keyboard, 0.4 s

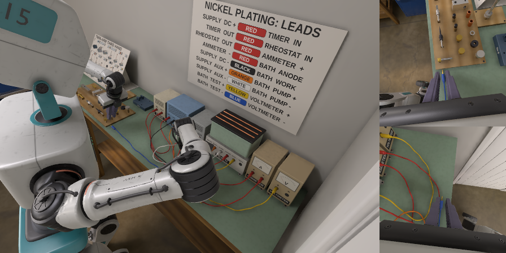R 86 697 494, 27 93 -26, -69 0 -72, 17. L -358 696 916, -28 93 25, 67 0 74, 17. Base. Camera 778, 5 63 78, 100 -7 0

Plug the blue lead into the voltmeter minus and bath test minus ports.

R> a2 f5 i2 L> d2 f7 s1
